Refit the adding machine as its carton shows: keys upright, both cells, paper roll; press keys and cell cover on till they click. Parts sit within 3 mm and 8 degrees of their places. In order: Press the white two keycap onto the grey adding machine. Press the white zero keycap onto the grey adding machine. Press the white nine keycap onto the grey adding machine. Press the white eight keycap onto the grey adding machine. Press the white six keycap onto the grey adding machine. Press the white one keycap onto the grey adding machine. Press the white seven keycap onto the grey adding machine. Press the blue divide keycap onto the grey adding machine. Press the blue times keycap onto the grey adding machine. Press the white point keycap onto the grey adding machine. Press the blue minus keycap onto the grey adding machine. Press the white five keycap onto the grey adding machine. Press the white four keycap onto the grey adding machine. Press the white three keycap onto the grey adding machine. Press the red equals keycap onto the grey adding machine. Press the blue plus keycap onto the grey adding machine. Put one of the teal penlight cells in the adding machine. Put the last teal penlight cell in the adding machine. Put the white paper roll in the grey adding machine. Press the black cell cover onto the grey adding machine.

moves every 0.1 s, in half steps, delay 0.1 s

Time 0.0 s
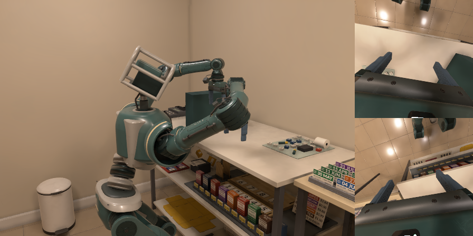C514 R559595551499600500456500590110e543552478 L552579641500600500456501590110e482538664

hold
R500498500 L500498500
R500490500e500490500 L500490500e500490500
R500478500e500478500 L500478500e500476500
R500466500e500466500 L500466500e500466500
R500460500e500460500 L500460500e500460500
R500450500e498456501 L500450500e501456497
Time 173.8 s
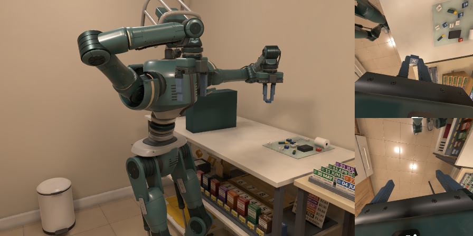C514 R513543491500600500564500576110e440500474 L606565594500600500600500509021e600541664

L561540559500456496500
L575550571498458494500
L581554577498458494500
L581554577498456494500
L580556575497456495500
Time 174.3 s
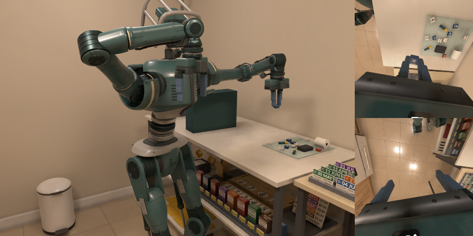C514 R513542491500600501564500577110e440500474 L622575609503600500590497543021e592540676

L580558575497458495500
L580558575496458493500
L580558575497458492500
L579562573496456493500
L578564571496456493500
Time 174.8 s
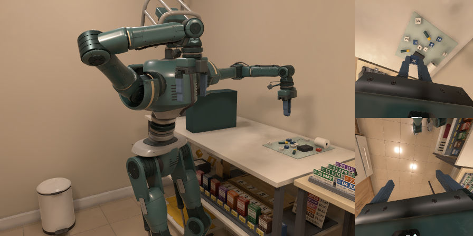C514 R513543491500600501564500576110e440500474 L643591630509600499567495574021e585538683

L577568570494458494500
L575570566494458494500
L570576562494458494500
L563580555494458494500
L545576538493456497500
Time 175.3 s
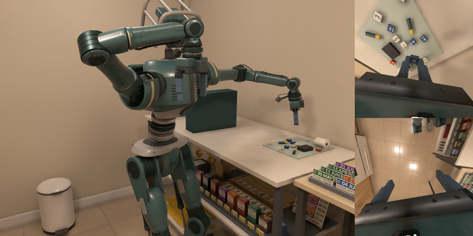C514 R513543491500600500564500576110e440500474 L663609649514599499532496595021e588542680

L524564520494460499500
L510542505494474499500
L503524498497488499500
hold
hold
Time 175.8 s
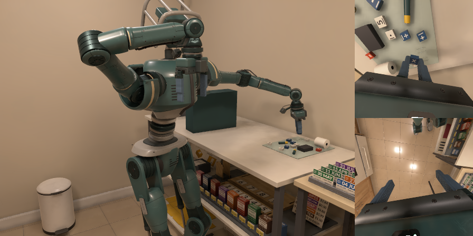C514 R513542491500600500564500576110e440500474 L669623655516599499504500600021e592548675

L499500498
hold
hold
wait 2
L500518500
L500536500e510506489
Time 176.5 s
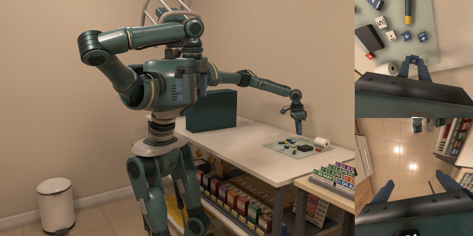C514 R513543491500600500564500576110e440500474 L669624655516599499505500600021e592548675

L500546500
L502540499
L498526501
L500508500
hold
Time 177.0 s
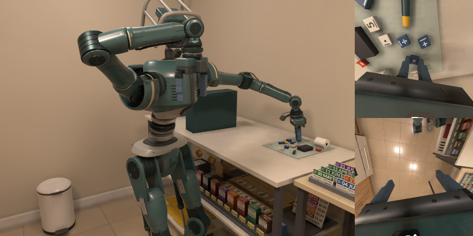C514 R513542491500600500564500576110e440500475 L669633655516599499505500600021e593550672

hold
L500500500
hold
L500504500
L500508500
L500510500
L500510500
L500500500
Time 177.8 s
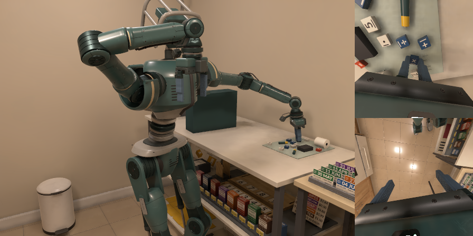C514 R513543491500600500564500576110e440500475 L669634655516599499505500600021e594551672

hold
hold
hold
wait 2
L500500500500500500510
L500500500500500500509
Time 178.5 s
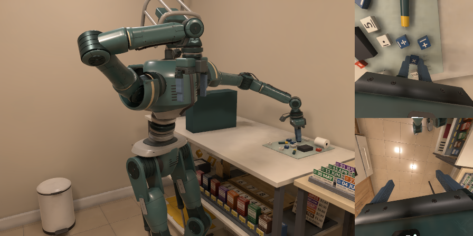C514 R513543491500600500564500576110e440500474 L669634655516599499505500600021e594551672

hold
hold
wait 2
L500492500
L500482500
L500464500
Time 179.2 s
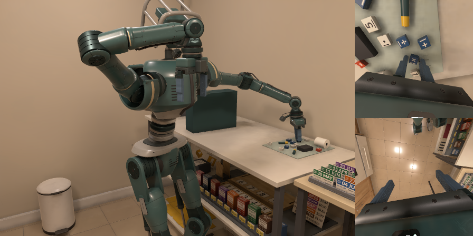C514 R513543491500600500564500576110e440500474 L669633655516599499505500600030e594551672

L503448501500494500500
L512424504502474496500
L529416508505454492500
L552454515505444490500
L568510514504442488500
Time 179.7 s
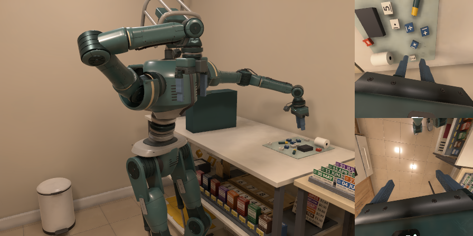C514 R513542491500600500564500576110e440500475 L674616656519598505482498598030e592546675

L554544511505442485500
L528550506504446483500
L506536506503466489500
L502518503501486494500
L501508502
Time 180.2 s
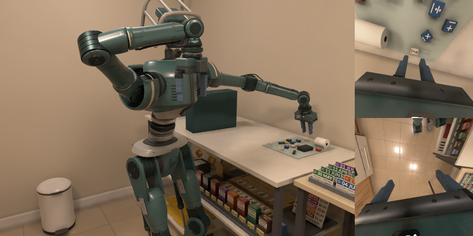C514 R513542491500600500564500577110e440500474 L683625659525595518442500582030e598553664

hold
hold
hold
hold
L502516499
L502532499
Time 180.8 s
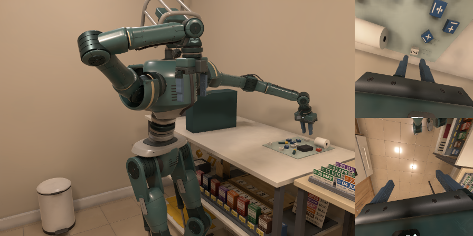C514 R513543491500600500564500576110e440500475 L683626659525595518442500582030e598554664

L501538497
L500534500
L500526500
L500518500
L500510500
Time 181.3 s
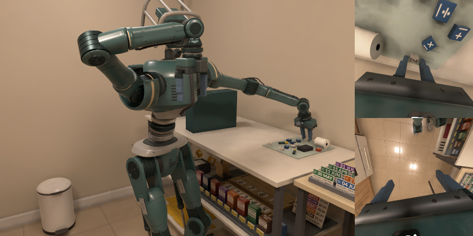C514 R513543491500600500564500576110e440500474 L683634658525595518442500582030e599557661

hold
L500502500
L500500500500500500482
hold
hold
hold
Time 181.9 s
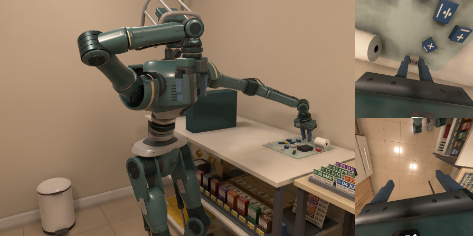C514 R513543491500600500564500576110e440500474 L683635658525595518442500582022e599558660

hold
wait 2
L500488500
L500470500
L498440501498500501500
L492418503499504503500
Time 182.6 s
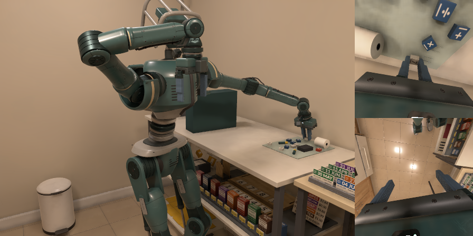C514 R513543491500600500564500576110e440500475 L683632658525595518443500582021e599556662

L481402503503522508500
L472396504506540513500
L461396506506548517500
L455400504505552518500
L449402506503552519500
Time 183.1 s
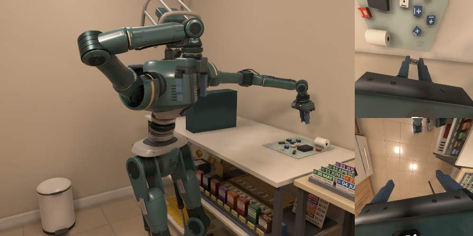C514 R513543491500600500564500576110e440500475 L676604659520597514468493595021e593544674

L445402506500552519500
L440404507498552520500
L438406506497554518500
L435410505496554519500
L435414505495552518500
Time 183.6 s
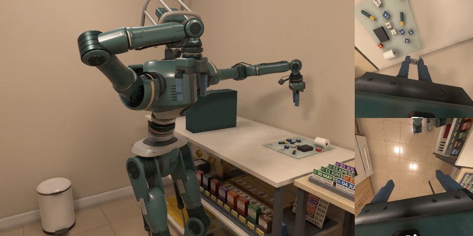C514 R513543491500600500564500576110e440500475 L662581660510599507512492599021e587539681

L444428505493554516500
L458446505496550512500
L478472502497532507500
hold
L499500498
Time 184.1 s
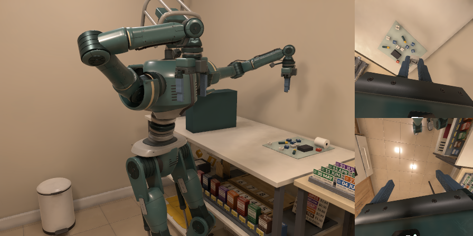C514 R513543491500600500564500577110e440500475 L650564662501600500553500585021e584537684

hold
hold
B496502505
B488505513
B478509523
B468513533
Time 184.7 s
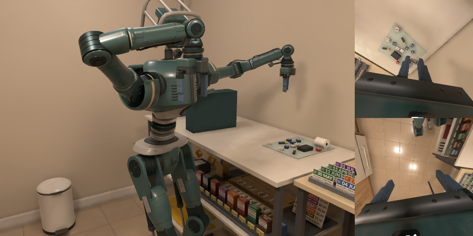C514 R514543492500600501563500578110e441500476 L648564665500600500552500586021e581537688

B460517541
B454519549
B448521555
B442522560
B438524564
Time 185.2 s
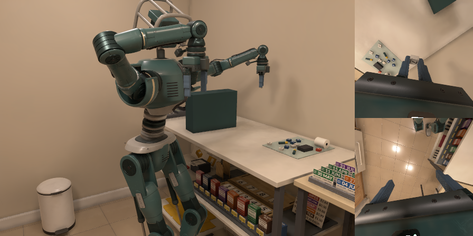C514 R517543519499600501550500587110e448500490 L622565711500600500537500593021e553537722

B436524567
B435524569
B435524568
B437524566
B440523563
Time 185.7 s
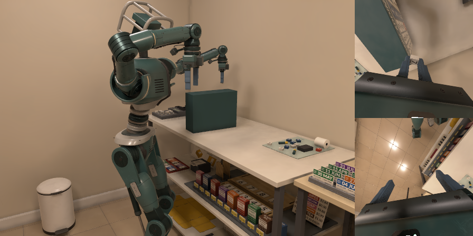C514 R514543560499600500527500596110e454500515 L569565772500600500513500599021e499537765

B444522559
B449520554
B456518546
B464515538
B472512530
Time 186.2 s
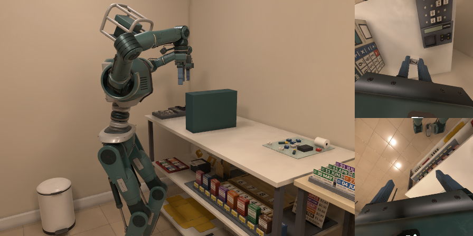C514 R502542595500600500505500600110e454500540 L508565814501600500491500600021e439537793

B481508521
B490504511
hold
hold
hold
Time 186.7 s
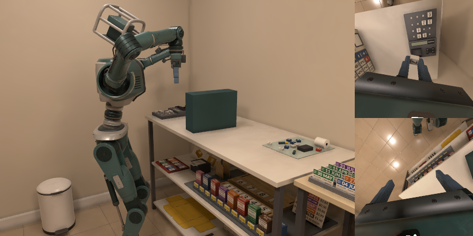C514 R499542603500600500500500600110e454500544 L493564822501600500486500599021e428537797

hold
hold
L490524511496522498500
L479550523491544494500
L467576535486552490500
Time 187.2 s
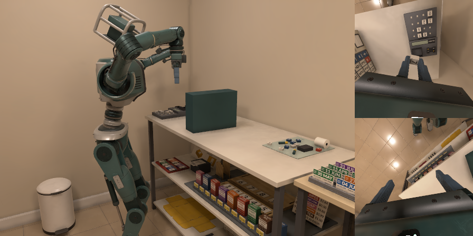C514 R499543603499600500500500600110e454500543 L493566822501600499492501600021e427536796

L460592542485552488500
L459600544486552485500
L461602543488552484500
L465602541491552482500
L465604538493552481500
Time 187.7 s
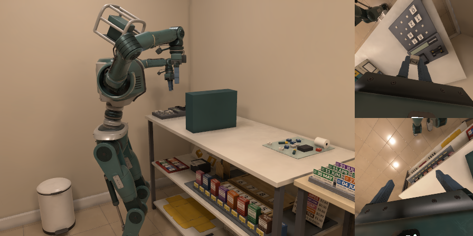C514 R499543603499600500500500600110e454500543 L483590833508598484539512591021e419534796

L469608534493552481500
L473608529495552482500
L484592520501552483500
L490570511505548485500
L497544502505532490500
